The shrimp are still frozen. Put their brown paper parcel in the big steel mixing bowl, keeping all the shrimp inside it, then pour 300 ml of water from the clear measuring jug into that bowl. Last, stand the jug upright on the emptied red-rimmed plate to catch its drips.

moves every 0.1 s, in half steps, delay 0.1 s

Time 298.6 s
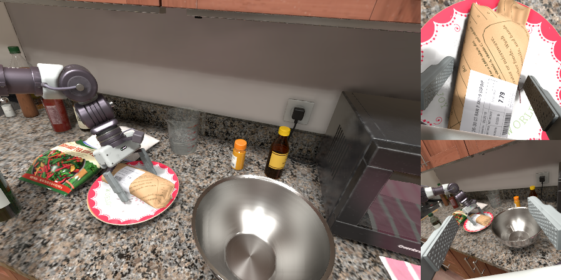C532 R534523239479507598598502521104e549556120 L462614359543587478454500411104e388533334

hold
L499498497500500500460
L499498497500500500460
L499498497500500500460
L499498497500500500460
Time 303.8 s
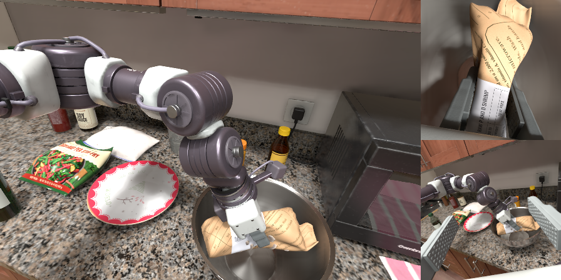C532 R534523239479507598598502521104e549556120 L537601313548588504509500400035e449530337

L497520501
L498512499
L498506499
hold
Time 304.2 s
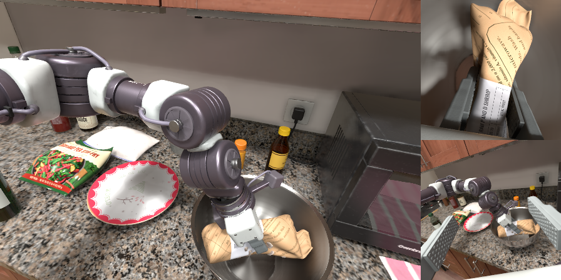C532 R534523239479507598598502521104e549556120 L537605313548588504509500400035e449533337

hold
hold
L497498498
hold
L494500499
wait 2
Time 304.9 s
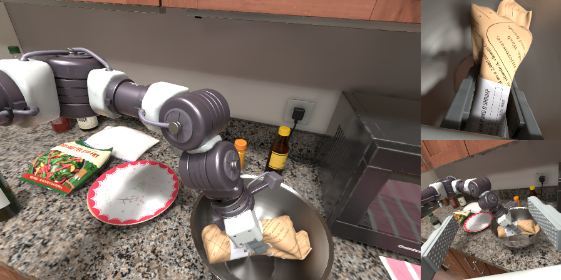C532 R534523239479507598598502521104e549556120 L536605313548588504509500400035e449533337

hold
L497498501500500500540
L497498501500500500540
L498498499501500498540
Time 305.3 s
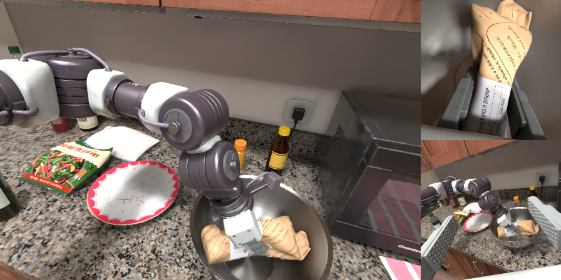C532 R534523239479507598598502521104e549556120 L536605313548588504509500400044e449533337

L497498498501500498540
L497498498500500500535
hold
hold
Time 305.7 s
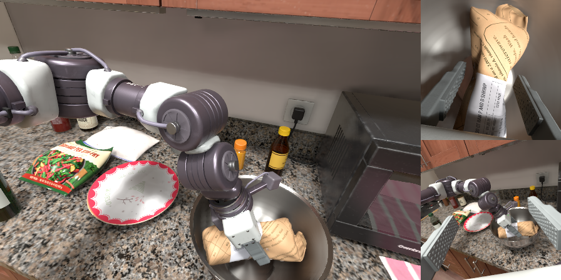C532 R534523239479507598598502521104e549556120 L536605313548588504509500400078e449533337

hold
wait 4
L499498502
hold
hold
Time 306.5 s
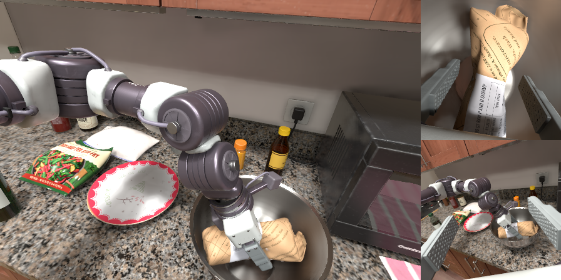C532 R534523239479507598598502521104e549556120 L536605313548588504509500400087e449533337

hold
hold
L498490499
L498478499501498498500
L498458499500498496500
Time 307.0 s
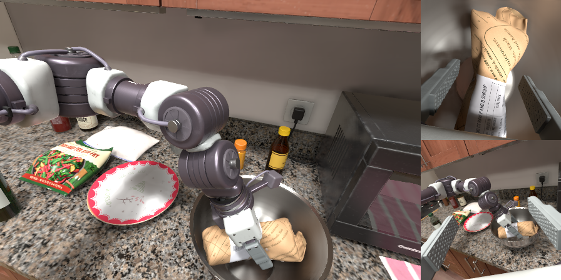C532 R534523239479507598598502521104e549556120 L536603313548587505509500400087e449532337

L497442501503496495500
L496424507503494495500
L491416516504492493495
L484420532505490491500
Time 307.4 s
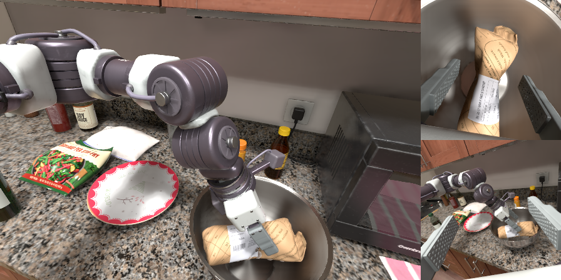C532 R534523239479507598598502521104e549556120 L536589315552585509513502401085e447524338

L473434547506488490491
L462452566505486487500
L453466582506484485492
L446478594508484486500
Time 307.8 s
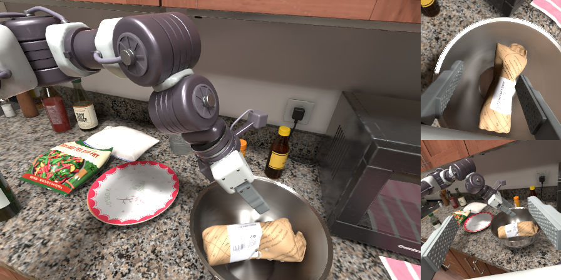C532 R534523239479507597598502521104e549556120 L529578328558580517523504403072e434521341

L442484601508484486491
L440488604508482486500
L443488603507484483492
L446490603508486486500
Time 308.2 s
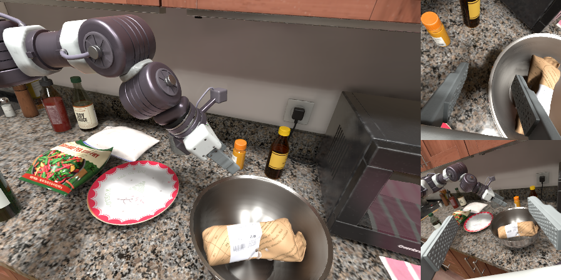C532 R534523239479507597598502521104e549556120 L518575349563572528535506407058e413524341

L446494603507486488492
L449496605506488490500
L449500605505490491493
L452500604505490491500
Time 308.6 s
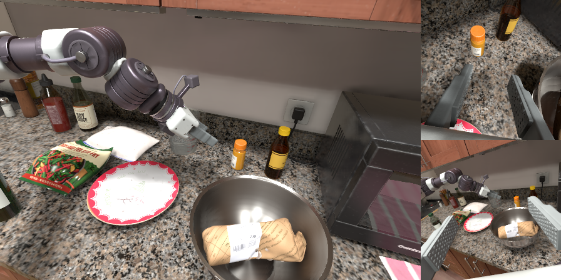C532 R534523239479507597598502521104e549556120 L508575371566566537543507410046e399526339

L453502602505492491494
L452502599505492491500e478496494
L454500591504492493496
L462498578504492493500
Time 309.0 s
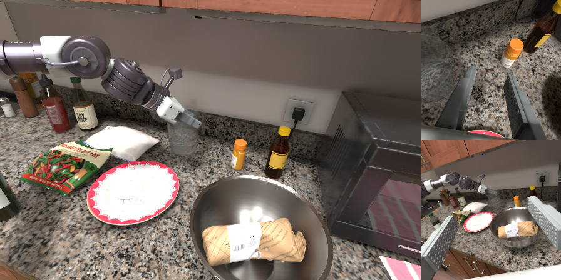C532 R534523239479507597598502521104e549556120 L498575393567561542549507413037e393525337

L471500559503494495500
L481498542
L489498524501498498500
L495498509
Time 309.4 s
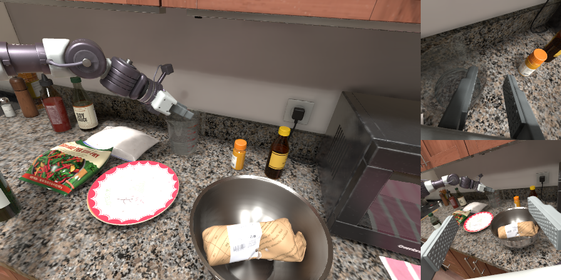C532 R534523239479507597598502521104e549556120 L494576403567559545551506414037e393526337

hold
hold
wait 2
L500496496
L501496494
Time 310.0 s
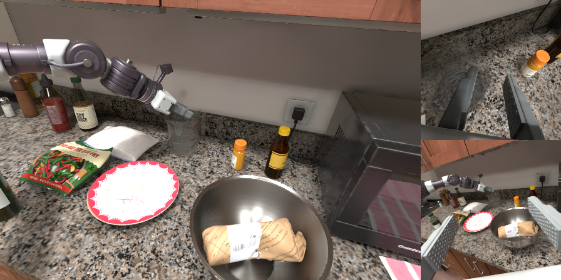C532 R534523239479507597598502521104e549556120 L494576403567559545552506415037e393526337

hold
hold
hold
L499502497499498502500
L501506498497498505500
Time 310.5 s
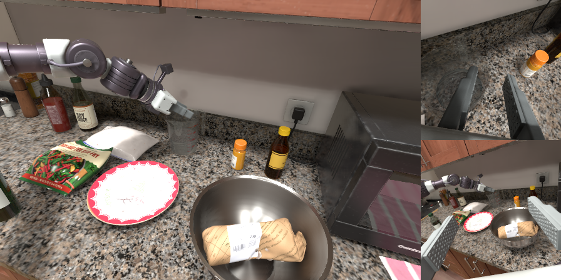C532 R534523239479507597598502521104e549556120 L494576403567559545552506415037e393526337

L504514500494496510500
L505522503491496516500
L506532506486494520500
L508538507484492523500
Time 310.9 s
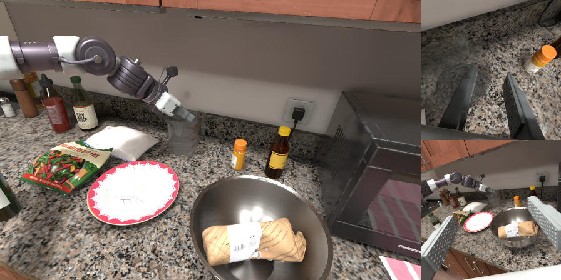C532 R534523239479507598598502521104e549556120 L495581404559568543554506416037e401526339

L509540505484492523500
L507536504486494520500
L505534503490494517500
R498498496 L503530502491496516500
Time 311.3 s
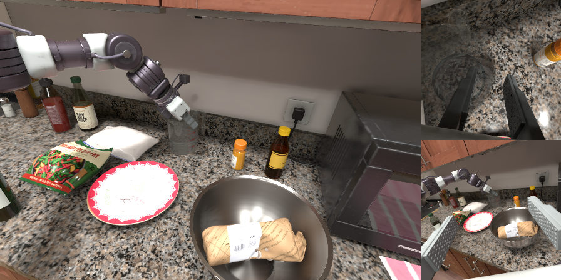C532 R534523239479507598598502521104e549556120 L497589406546580538557506418037e415526342

L503524502493496512500
L503520502495496509500
L502514501496498507500
L500508500
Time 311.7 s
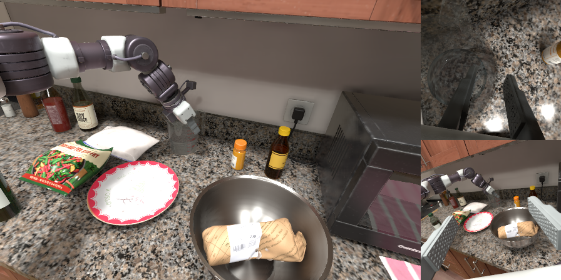C532 R534523239479507598598502521104e549556120 L498594407539585535558506419037e423526342

L499502497499500502500
hold
hold
hold
L499498497500500500464
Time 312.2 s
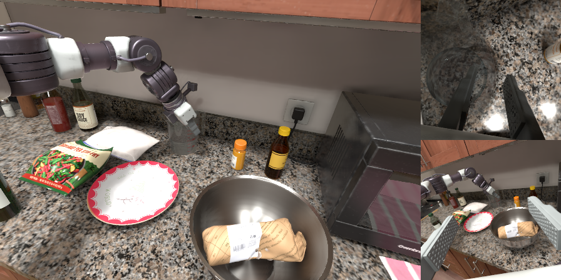C532 R534523239479507598598502521104e549556120 L498595407539586535558506419037e424526342

hold
hold
hold
hold
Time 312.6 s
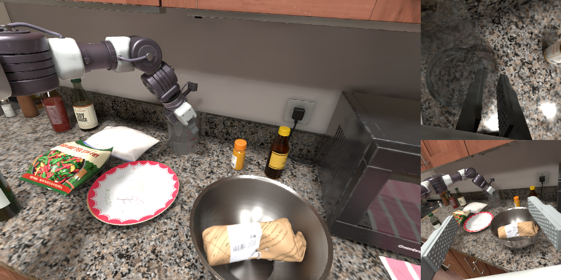C532 R534523239479507597598502521104e549556120 L498595407538586534558506419010e425526342

hold
hold
hold
hold
